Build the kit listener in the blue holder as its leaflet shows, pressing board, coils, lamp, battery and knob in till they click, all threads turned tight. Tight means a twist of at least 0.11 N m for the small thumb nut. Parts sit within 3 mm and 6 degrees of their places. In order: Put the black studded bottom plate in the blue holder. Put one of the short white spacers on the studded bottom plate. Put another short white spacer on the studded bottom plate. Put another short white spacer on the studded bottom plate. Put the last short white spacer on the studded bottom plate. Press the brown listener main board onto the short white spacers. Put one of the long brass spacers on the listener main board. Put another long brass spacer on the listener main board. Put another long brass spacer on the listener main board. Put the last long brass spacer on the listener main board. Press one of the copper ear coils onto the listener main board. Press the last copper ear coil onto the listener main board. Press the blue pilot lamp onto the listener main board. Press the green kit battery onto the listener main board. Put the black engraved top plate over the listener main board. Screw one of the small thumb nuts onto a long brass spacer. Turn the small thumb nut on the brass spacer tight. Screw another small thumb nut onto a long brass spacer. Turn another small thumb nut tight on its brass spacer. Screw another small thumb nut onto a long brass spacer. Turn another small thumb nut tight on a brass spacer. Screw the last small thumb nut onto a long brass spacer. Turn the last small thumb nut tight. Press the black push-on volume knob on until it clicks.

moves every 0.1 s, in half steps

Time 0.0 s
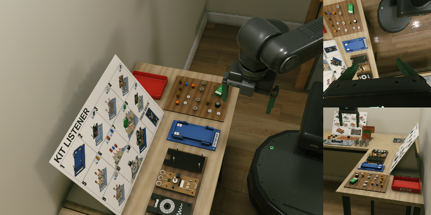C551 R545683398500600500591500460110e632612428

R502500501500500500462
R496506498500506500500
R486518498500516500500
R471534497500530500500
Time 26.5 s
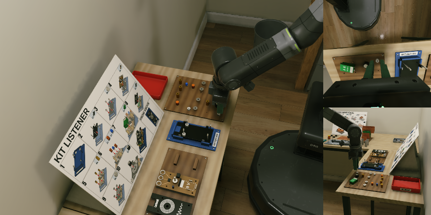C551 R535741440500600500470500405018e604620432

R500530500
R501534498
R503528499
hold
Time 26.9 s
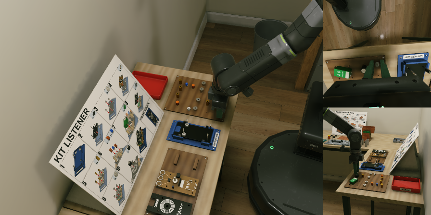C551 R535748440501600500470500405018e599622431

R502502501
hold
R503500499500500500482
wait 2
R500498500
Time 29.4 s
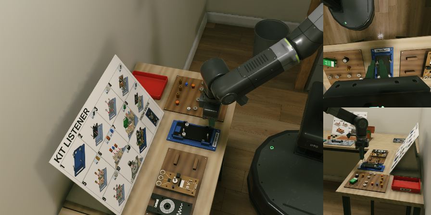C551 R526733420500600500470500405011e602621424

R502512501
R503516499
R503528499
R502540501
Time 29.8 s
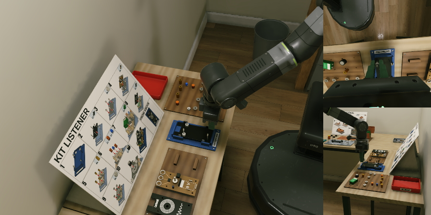C551 R526737420500600500470500405011e600622424

R502540501
R502530501
R503516499
hold
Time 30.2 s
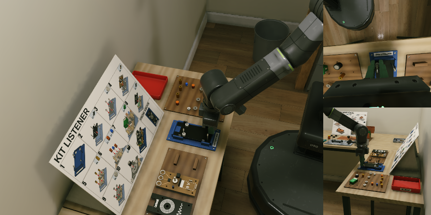C551 R526744420500600500470500405011e596625423

hold
hold
R502498501500500500510
R502498501500500500506
hold
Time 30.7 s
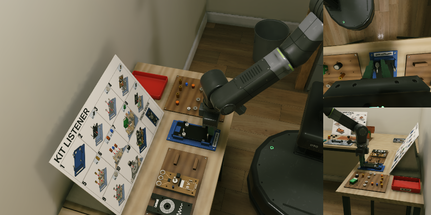C551 R526744420500600500470500405020e596625423

hold
hold
hold
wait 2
R502480501
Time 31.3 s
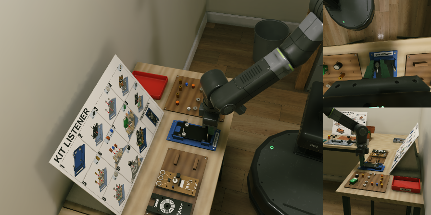C551 R526744420500600500470500405017e596625423

R502460501
R500440504
R495432511500498500500
R479452535500494500500
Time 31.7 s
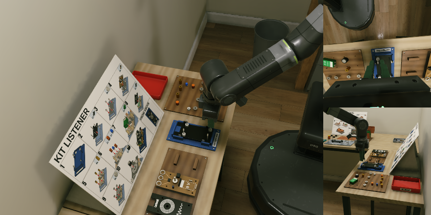C551 R525733421500600500470500405017e602621425

R462484560500488500503
R452508580500486500500
R450516585500486500500
R450522583500486500500
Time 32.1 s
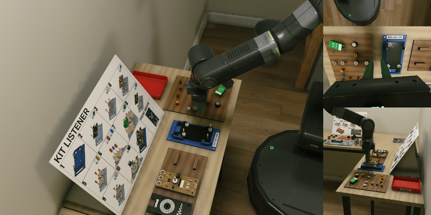C551 R515732437500600500479500402020e594625431

R454528574502486501500
R472534547502490501500
R490536520
R498522504
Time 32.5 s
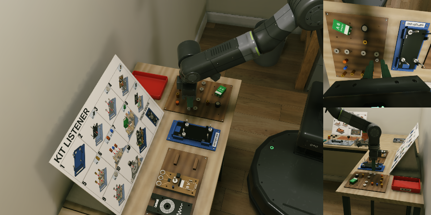C551 R509739448501600500487500401020e585630435

hold
R502498501
hold
hold
hold
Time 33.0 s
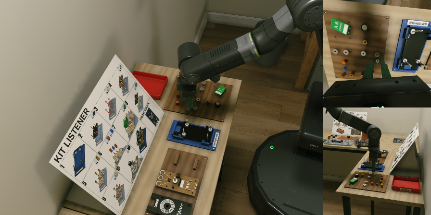C551 R508741448500600500487500401020e585631435

R501514498
R501528498
R501532498
R503528499
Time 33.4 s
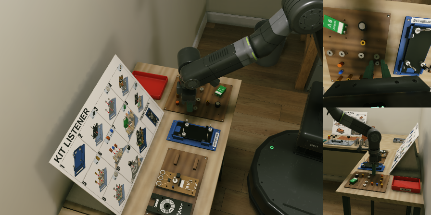C551 R508746448500600500486500401020e582633435

R503516499
R502504501
hold
R502498501499500502480
hold
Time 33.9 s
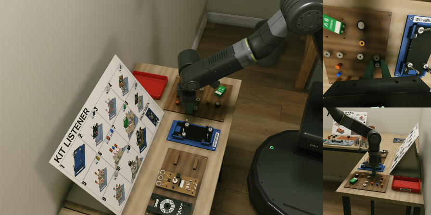C551 R508748448500600500487500401020e581633435

R503498499500500500500
hold
hold
hold
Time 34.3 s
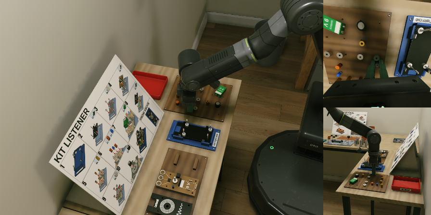C551 R508748448500600500487500401011e582633435

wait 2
R502482501
R503462499
R506438490
R511428474500504500500
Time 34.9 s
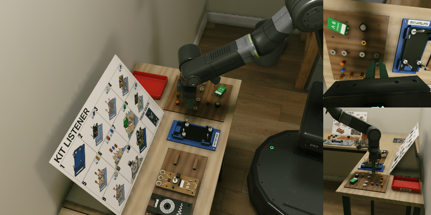C551 R509742448500600500486500401011e585630434

R522442446500508500500
R533470420500510500500
R537488405500512500500
R538496403498512499500
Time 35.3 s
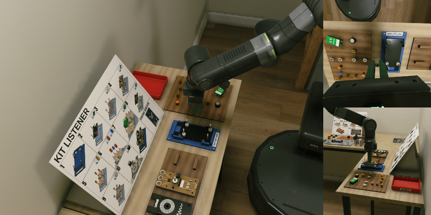C551 R515732431499600500479500402011e594625428

R539498406498512499500
R537500411500512500500
R528498432500510500500
R518498456498506499500
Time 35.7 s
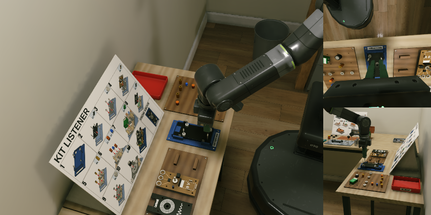C551 R522732413500600501471501404011e599623421

R508498480
R505500493
hold
hold
